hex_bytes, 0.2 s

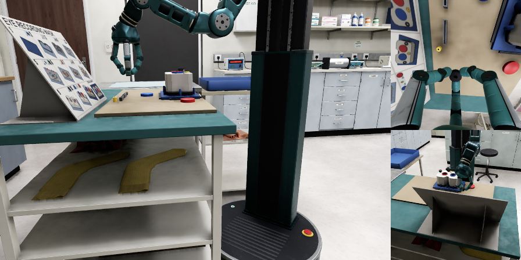R -234 30 928, -1 100 -1, 96 1 -29, 19, tips 0 -18 151, 15 9 151, -16 9 151. Base. Camera 1014, 0 26 97, 100 1 0

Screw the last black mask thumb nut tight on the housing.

98A9896BB8027FB80EF89800800800800800800800800800800800800
